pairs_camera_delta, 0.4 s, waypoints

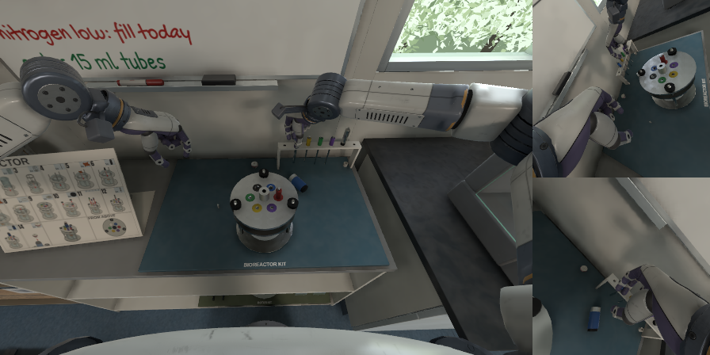R 87 -117 637, 1 64 77, -28 -74 62, 28, tips 15 26 125, 23 68 125, 6 68 125, -10 40 66, -22 39 60. L -216 -47 482, 0 64 77, -76 50 -41, 22, tips 15 -21 125, 15 -73 126, 6 -43 74, -10 -40 66, -21 -39 60. Base. Head 0 50. Camera 1435, 0 -64 -77

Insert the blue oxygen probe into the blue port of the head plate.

R: position x=+28 y=-54 z=+87 rotation rx=+0.1 ry=-8.9 rz=-10.9 grip=-1 thumb thumb_x=+0 thumb_y=+0 thumb_z=+0 index index_x=+0 index_y=+0 index_z=+0 middle middle_x=+0 middle_y=+0 middle_z=+0 ring ring_x=+0 ring_y=+0 ring_z=+0 little little_x=+0 little_y=+0 little_z=-1 | L: position x=+0 y=+0 z=+0 grip=-1 thumb thumb_x=+0 thumb_y=+0 thumb_z=+0 index index_x=+0 index_y=+0 index_z=+0 middle middle_x=+0 middle_y=+0 middle_z=+0 ring ring_x=+0 ring_y=+0 ring_z=+0 little little_x=+0 little_y=+0 little_z=+0 | base forward=+0 left=+0 turn_left=+0.0
